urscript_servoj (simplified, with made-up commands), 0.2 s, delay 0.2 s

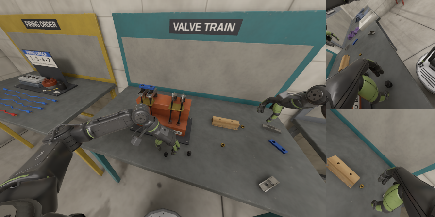R joints 69 56 -49 73 69 -70 6, 610 -414 149, 1 2 -100, 100 8 1, 53, tips 15 13 125, 24 80 125, 6 81 125, -10 40 66, -21 39 60. L joints 58 41 -63 117 86 -70 -25, 370 56 59, 0 1 -100, 2 100 1, 47, tips 15 -16 125, 23 -78 126, 7 -78 125, -10 -40 66, -22 -39 59. Torso joints 416. Base. Camera 107 16 535, 75 16 -64, 20 -98 0
right: servoj([1.2086, 0.9712, -0.8613, 1.2789, 1.1964, -1.2294, 0.1090])
right: rq_move(114)
right: set_thumb([0.015, 0.013, 0.125])
right: set_index([0.024, 0.080, 0.125])
right: set_middle([0.006, 0.081, 0.125])
right: set_ring([-0.010, 0.040, 0.066])
right: set_little([-0.021, 0.039, 0.060])
left: servoj([1.0196, 0.7243, -1.1032, 2.0390, 1.4955, -1.2292, -0.4312])
left: rq_move(130)
left: set_thumb([0.015, -0.016, 0.125])
left: set_index([0.023, -0.078, 0.126])
left: set_middle([0.007, -0.078, 0.125])
left: set_ring([-0.010, -0.040, 0.066])
left: set_little([-0.022, -0.039, 0.059])
set_torso([0.416])
set_base([0.000, 0.000, 0.0000])

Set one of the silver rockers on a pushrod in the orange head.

right: servoj([1.2378, 0.8621, -0.8740, 0.8937, 1.0595, -1.1136, 0.1123])
right: rq_move(113)
right: set_thumb([0.015, 0.012, 0.125])
right: set_index([0.024, 0.081, 0.125])
right: set_ring([-0.011, 0.040, 0.066])
right: set_little([-0.022, 0.039, 0.060])
left: rq_move(131)
left: set_thumb([0.015, -0.015, 0.125])
left: set_middle([0.007, -0.078, 0.126])
left: set_little([-0.021, -0.039, 0.060])
